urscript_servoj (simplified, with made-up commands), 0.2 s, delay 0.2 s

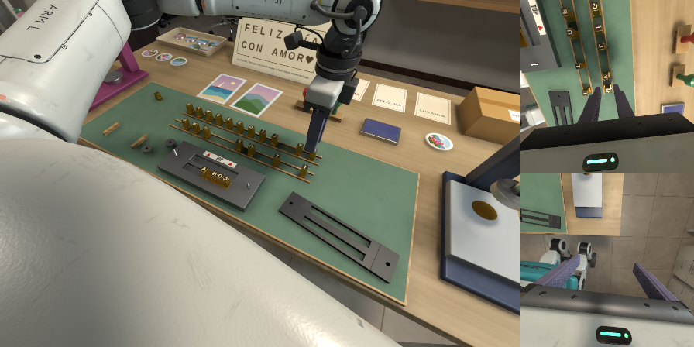R joints 169 70 -125 117 -49 115 -131, 270 -336 1039, 0 0 -100, 0 -100 0, 128. L joints 106 31 -104 91 -76 84 -26, 495 147 827, 0 0 -100, 99 12 0, 30. Torso joints 217. Base. Head 35 53. Camera 131 43 1178, 49 35 -80, 58 -82 0
right: servoj([2.9551, 1.2223, -2.1800, 2.0505, -0.8491, 2.0073, -2.2886])
right: rq_move(0)
left: servoj([1.8494, 0.5454, -1.8218, 1.5820, -1.3337, 1.4724, -0.4541])
left: rq_move(195)
set_torso([0.217])
set_base([0.000, 0.000, 0.0000])
set_head([0.6127, 0.9245])

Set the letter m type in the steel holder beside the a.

right: servoj([2.9552, 1.2212, -2.1798, 2.0496, -0.8485, 2.0074, -2.2891])
left: servoj([1.8372, 0.5486, -1.8274, 1.5904, -1.3473, 1.4566, -0.4493])
